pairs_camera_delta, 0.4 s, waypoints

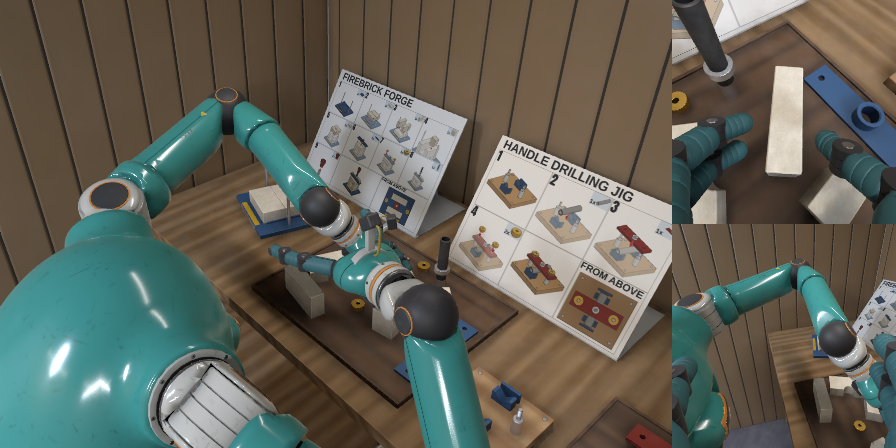R -16 18 911, -51 -37 78, 86 -28 43, 126, tips 0 -75 146, 12 74 147, -12 74 147. L 132 107 1245, 69 59 42, 3 56 -83, 48, tips 0 32 146, 12 -31 147, -12 -36 146. Base. Camera 895, 0 -82 -57

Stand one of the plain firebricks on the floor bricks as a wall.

R: position x=+0 y=+0 z=+0 | L: position x=+4 y=+10 z=+5 rotation rx=+0.0 ry=+0.4 rz=+0.3 grip=-3 thumb thumb_x=+0 thumb_y=+0 thumb_z=+0 index index_x=+0 index_y=+0 index_z=+0 middle middle_x=+0 middle_y=+5 middle_z=+0
